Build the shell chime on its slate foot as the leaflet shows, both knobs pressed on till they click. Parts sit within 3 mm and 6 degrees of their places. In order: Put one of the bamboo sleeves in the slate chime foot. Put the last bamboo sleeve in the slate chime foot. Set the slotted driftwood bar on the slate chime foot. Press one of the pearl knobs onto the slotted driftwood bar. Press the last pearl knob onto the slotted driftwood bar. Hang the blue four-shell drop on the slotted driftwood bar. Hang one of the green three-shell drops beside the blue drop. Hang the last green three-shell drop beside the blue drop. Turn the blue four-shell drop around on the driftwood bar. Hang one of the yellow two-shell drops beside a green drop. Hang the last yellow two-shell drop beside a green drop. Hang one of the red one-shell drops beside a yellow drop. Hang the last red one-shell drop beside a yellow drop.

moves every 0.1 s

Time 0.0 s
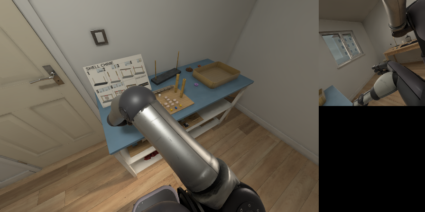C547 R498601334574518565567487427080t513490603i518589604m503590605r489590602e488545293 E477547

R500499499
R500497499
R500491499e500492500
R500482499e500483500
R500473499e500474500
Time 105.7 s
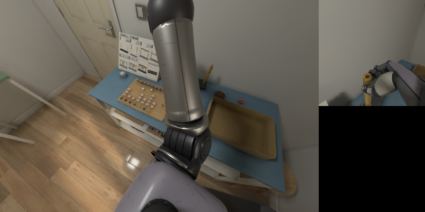C558 R524577417499565576600500501016t512522605i520551606m505552605r492534552e506519315 E445558

R501498506501497500500
R499498500
hold
hold
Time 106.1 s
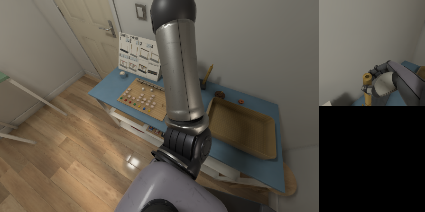C558 R525576419497564577600500503016t512522605i520551606m505552605r492534552e507520316 E445558

hold
hold
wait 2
R498500505
R498500511
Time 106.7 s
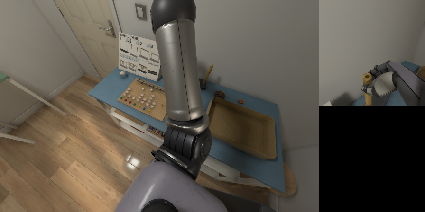C558 R524576420497564577600500503016t512522605i520551606m505552605r492534552e507520316 E445558

R497501516
R497500517
R498500511
hold
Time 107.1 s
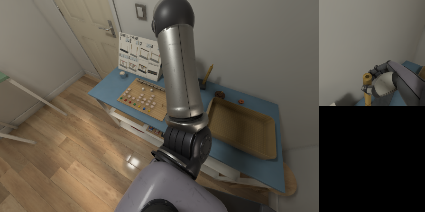C558 R524577425497564577600500503016t512522605i520551606m505552605r492534552e508524320 E445558

hold
hold
R500499499
hold
hold
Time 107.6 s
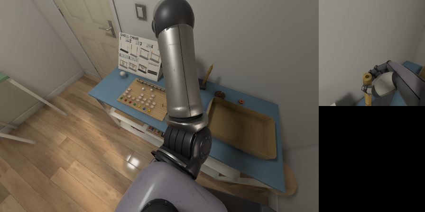C558 R524577426497564577600500503016t512522605i520551606m505552605r492534552e508524320 E445558

hold
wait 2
R499499499
R499501499
R499504499
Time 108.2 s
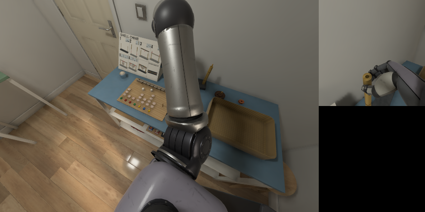C558 R524577426497564577600500503016t512522605i520551606m505552605r492534552e508525320 E445558

R500505499
R500506499
hold
hold
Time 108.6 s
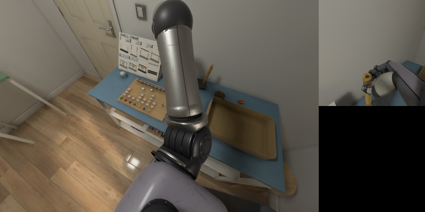C558 R524579426497564577600500503016t512522605i520551606m505552605r492534552e507525321 E445558

hold
hold
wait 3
R501507501498500501500
R503516504496500502500
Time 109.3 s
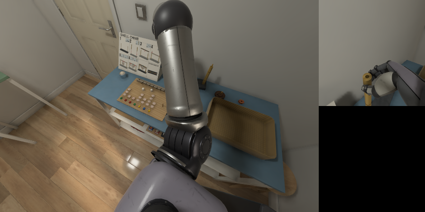C558 R524581426497565576600501503016t512522605i520551606m505552605r492534552e508526321 E445558

R504527506495500503500
R504536506495500502500
R502547503
R501555500e488529515
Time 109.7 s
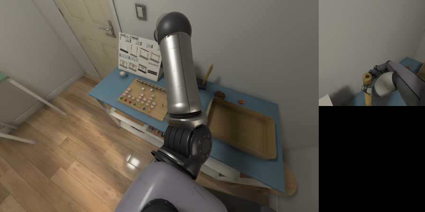C558 R525594428496569573600503503016t512522605i520551606m505552605r492534552e509532326 E445558

R500561499
R500563498
R500563498
R500560498
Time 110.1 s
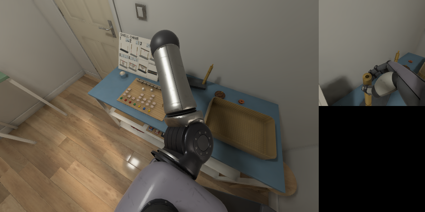C558 R525615428496569573600503503016t512522605i520551606m505552605r492534552e504543331 E445558

R500547498
R500531498
R501516498
hold
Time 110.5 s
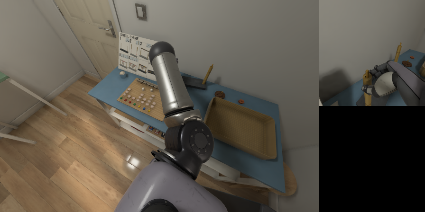C558 R525625428496569573600503503016t512522605i520551606m505552605r492534552e503552333 E445558

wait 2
Rt501504499i500498500m500499500
Rt500501500i500499500
Rt500499500i500501500m500501500
Rt500498500i500502500m500502500
Rt500497500i500504500m500504500
Rt500496500i500505500m500505500
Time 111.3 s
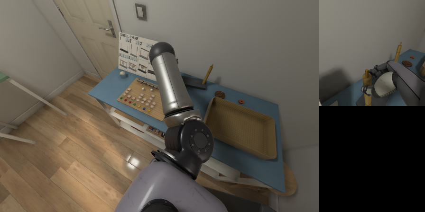C558 R525626428496569573600503503022t512519605i520554606m505555605r492534552e503553334 E445558

Rt500496500i500509500m500507500r500500502
Rt500499500i500507499r500500503
Ri500504499
Rr500500502
R499498498t500498500i500503500m500503500
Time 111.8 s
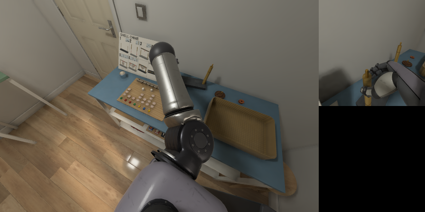C558 R525626428496569573600503503030t512518605i520561605m505561605r492534554e503553334 E445558

R499492492
R500486485e490481492
R501480479
R502479478
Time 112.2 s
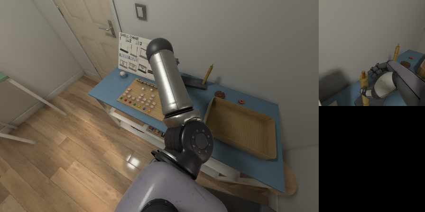C558 R525623424495569573600503503035t512516605i520563605m505563605r492534555e500548331 E445558

R502484484
R501492491
hold
hold
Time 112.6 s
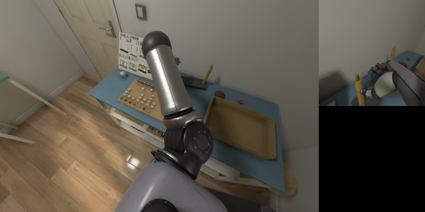C558 R525619421495569573600503503035t512516605i520563605m505563605r492534555e498543329 E445558

hold
hold
R490491495496494497500t500494500i500505500m500505500
R480485491492488494500
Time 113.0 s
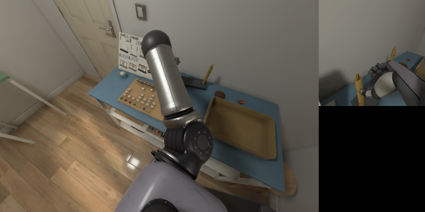C558 R524618420494570571600502506040t512513605i520566605m505566605r492534555e498543329 E445558

R470483487489483491500
R466488485487481490500m500502500
R464497485487481490500
R465506486487481490500
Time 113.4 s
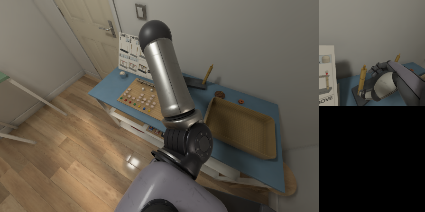C558 R513615416489581558596493527046t512510605i520568605m505569605r492534555e498536325 E445558

R467514487487481491500
R470519488487481490500
R472524489487481491500
R474527490487481490500
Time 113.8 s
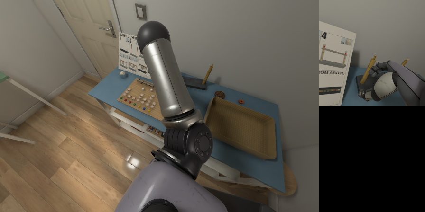C558 R503623411488590543587489549046t512510605i520568605m505569605r492534555e496536325 E445558

R476530491487481490500
R478532491487481490500e498517508
R480533492487481491500e498519508
R481533492487481491500
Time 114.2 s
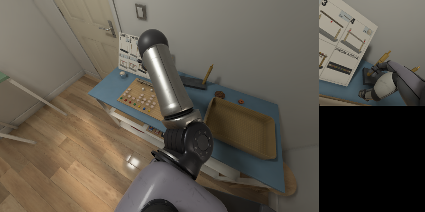C558 R495634408491596526572489568046t512510605i520568605m505569605r492534555e496541328 E445558

R481534493487481491500
R482535493487481490500
R483536494487481490500
R485534495487482491500
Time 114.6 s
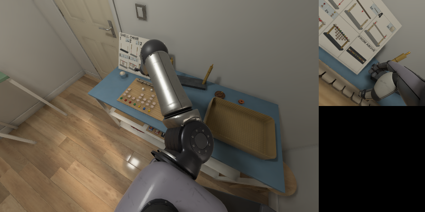C558 R489646406498600509555493583046t512510605i520568605m505569605r492534555e496550331 E445558

R490523496491487494500
R495512497
hold
R500500498500499500500
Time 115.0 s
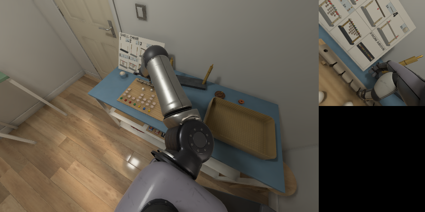C558 R488651405502600503547496588046t512510605i520568605m505569605r492534555e497555333 E445558

hold
hold
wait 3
R499511498
R499522497
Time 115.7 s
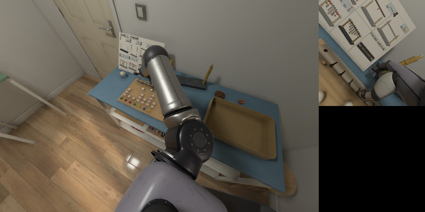C558 R488651405501600503547496588046t512510605i520568605m505569605r492534555e497556333 E445558

R499528497
R500525498500499500500
R500521499
R501518499
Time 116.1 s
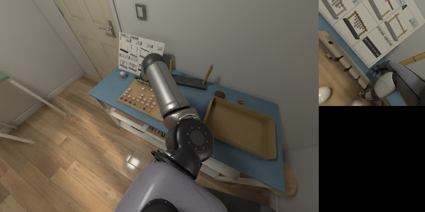C558 R488660405502600503546496589046t512510605i520568605m505569605r492534555e496563333 E445558

R500512499500500500500
hold
hold
R500499499t500504500i500496500m500496500
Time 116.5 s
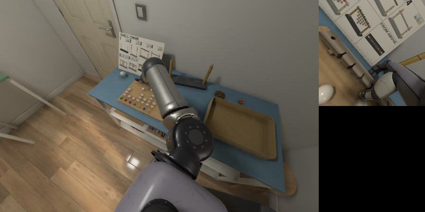C558 R488664405502600503546497589046t512510605i520568605m505569605r492534555e495566333 E445558

Rt500505500i500495500m500495500
Ri500495500m500495500
Rt500505500i500495500m500495500
Rt500505500i500495500m500495500
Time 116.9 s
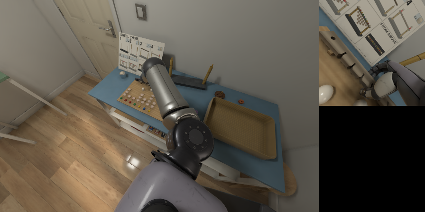C558 R488664405502600503546497589035t512515605i520563605m505563605r492534555e495566333 E445558

Rt500505500i500495500m500495500
Rt500505500i500495500m500495500
Rt500505500i500495500m500495500
Rt500503499i499499499m500499499
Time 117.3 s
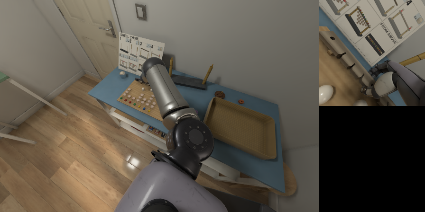C558 R488664405502600503546497589027t512518605i521558606m505558606r492534555e495566333 E445558

Rt501507498i499498499m500498499
Rt501512497i499496499m500496498r500500497
Rt501513497i499494499m500494498
hold
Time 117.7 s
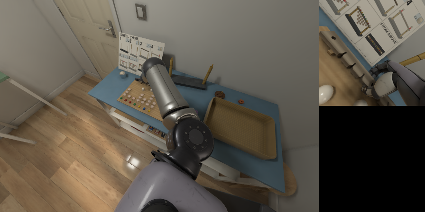C558 R488664405502600503546497589026t513520604i520558605m506558605r492534553e495566333 E445558

Rr500500498
Rr500500498
Rr500500498
hold
Rr500500498
hold
R500493499
R500483499r500501498
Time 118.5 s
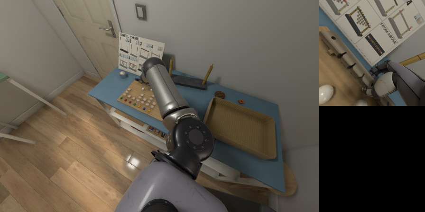C558 R487663405502600503546497589025t512520604i520558605m506558605r492534549e495566333 E445558

R504470500e505474499
R509459502500498500500e511465499
R516451505500497500500e519460499
R523445509500495500500e530457498
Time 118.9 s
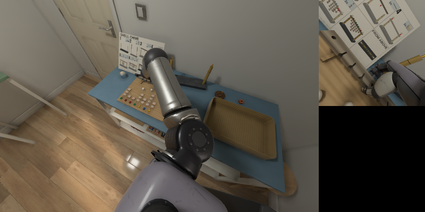C558 R490652406501600503545496589025t512520604i520558605m506558605r492535547e499556333 E445558

R529442511500495500500e536459497
R532441513500494500500e541463496
R534442513500494500500
R535443514500494500500
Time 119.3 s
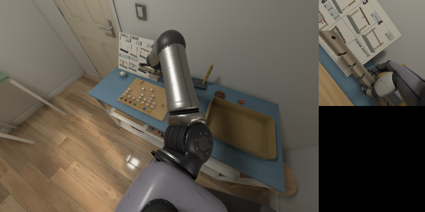C558 R500633411501600503539496592025t512520604i520558605m506558605r492535547e511542332 E445558

R537445515500494500500
R540447517500494499500
R543451519500494499500
R546455520500494499500
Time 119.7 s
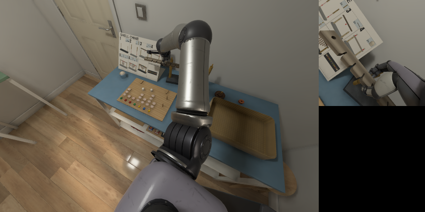C558 R512615416501600503532496595025t512520604i520558605m506558605r492535547e527537329 E445558

R550461522500495500500
R554468524500494500500
R555479524500494500500
R553490524500494499500
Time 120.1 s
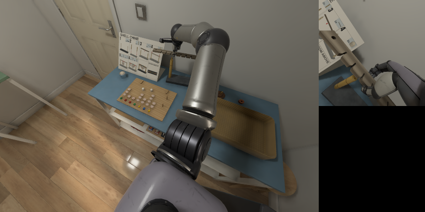C558 R530604425500600503526497597025t512520604i520558605m506558605r492535547e540543329 E445558

R543497518500496499500
R527500510
R512499503
hold
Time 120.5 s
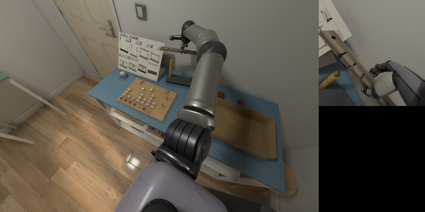C558 R541604429501600503523497597025t512520604i520558605m506558605r492535547e542551330 E445558

hold
hold
B499500499
B492503493
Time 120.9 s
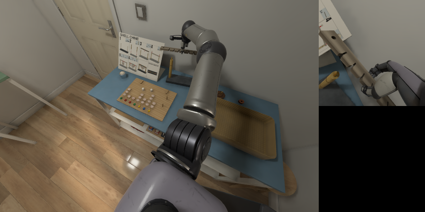C558 R541604429501600503523497597025t512520604i520558605m506558605r492535547e543551330 E445558

B482507484
B476509479
B482506484
Rt500511498i500494499m499494498r500501500
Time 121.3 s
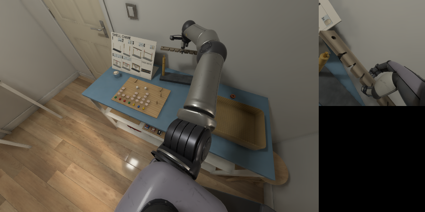C558 R541603430501600504523496597025t512520604i520558605m506558605r492535547e541551332 E445558

hold
hold
hold
hold
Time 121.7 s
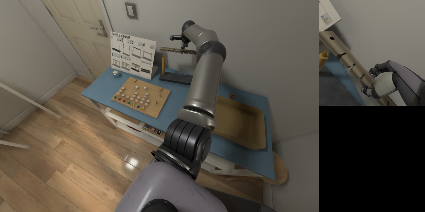C558 R541604429501600503523497597025t512520605i520558605m505558605r492536547e543551329 E445558

hold
hold
hold
R499511497
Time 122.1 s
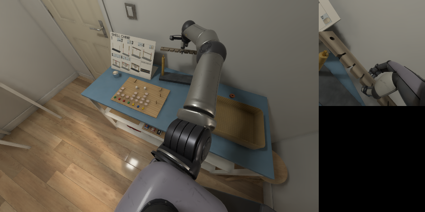C558 R541603429501600503523497597025t512520605i520558605m505558605r492536547e543551330 E445558

R500520495
R500520495
hold
hold
